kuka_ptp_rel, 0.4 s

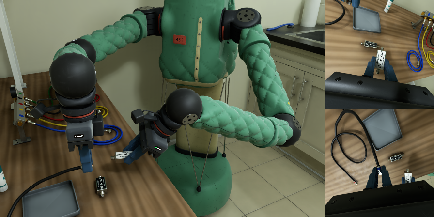R joints 86 8 -69 49 -108 101 98, 1032 1 139, 2 0 -100, -86 -51 -2, 12. L joints 55 24 -38 89 -103 83 -12, 903 37 83, 15 -68 -72, -86 -45 24, 24. Torso joints 552. Camera 1457 336 534, -84 -30 -45, -33 94 -1

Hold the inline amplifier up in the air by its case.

R: PTP_REL {A1 -4.43, A2 7.83, A3 2.33, A4 17.35, A5 -3.90, A6 -11.24, A7 8.77}
R: GRIP(0.0)
L: PTP_REL {A1 1.54, A2 -2.27, A3 5.65, A4 -10.67, A5 16.06, A6 8.65, A7 7.09}
L: GRIP(0.3)
